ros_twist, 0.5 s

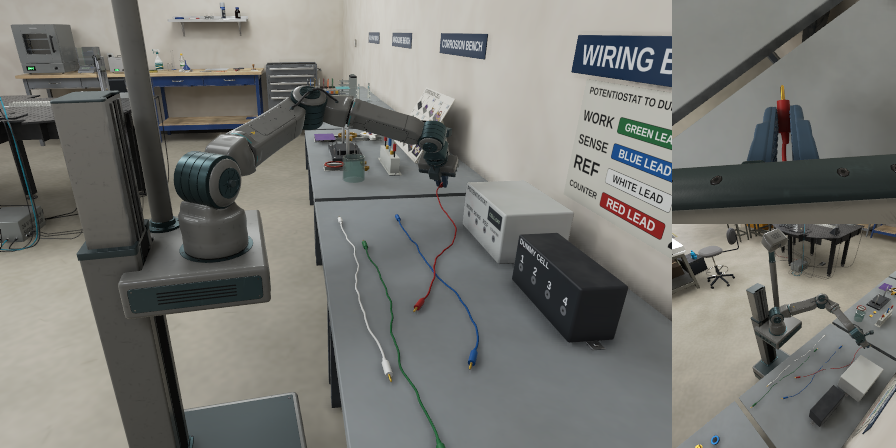R 746 287 930, 41 48 -78, 76 -65 0, 11. Base. Camera 140 -969 1375, 19 90 -40, 98 -21 -1

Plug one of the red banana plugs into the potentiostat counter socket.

twist: {linear: {x: -0.182, y: -0.134, z: 0.020}, angular: {x: 0.01, y: 0.01, z: -0.61}}
gripper: {position: 0.000}
cmd_vel: {linear: {x: 0.000, y: 0.000}, angular: {z: 0.000}}
